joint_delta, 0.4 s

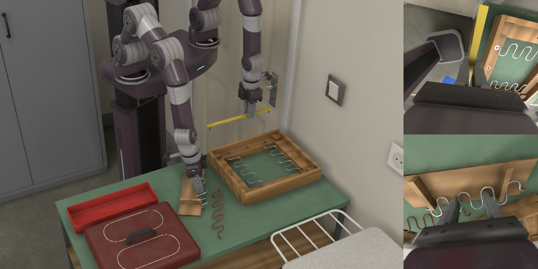R joints 10 32 67 68 57 13 -110, 413 -205 25, 12 18 -98, -70 71 4, 53. L joints -9 23 40 111 -1 5 -100, 341 146 124, 1 0 -100, 94 -33 1, 13. Torso joints 851. Base. Camera 1394 -1227 1257, -56 59 -58, 72 69 1

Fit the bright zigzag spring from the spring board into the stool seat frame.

R499452463575467505535490 L500499500501502500498487 B500500500
